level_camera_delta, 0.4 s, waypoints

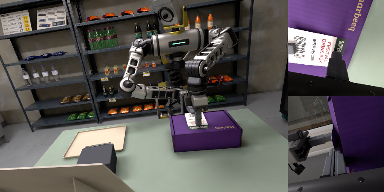R 163 365 673, 8 9 -99, 0 100 9, 0. L 158 355 579, 0 100 -1, -6 -1 -100, 0. Base. Camera 457, -5 35 93, 99 15 0

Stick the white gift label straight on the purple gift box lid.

R500500500500500500501 L500516500500500500500 B500500500
